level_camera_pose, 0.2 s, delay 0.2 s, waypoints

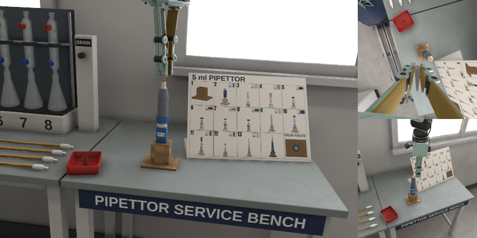R -33 116 878, 1 100 0, 49 0 87, 15. Base. Camera 430, 1 29 96, 100 -5 0
R492529469501600500549500587015 B500500500

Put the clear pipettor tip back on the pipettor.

R491530482501600500543500590009 B501500500
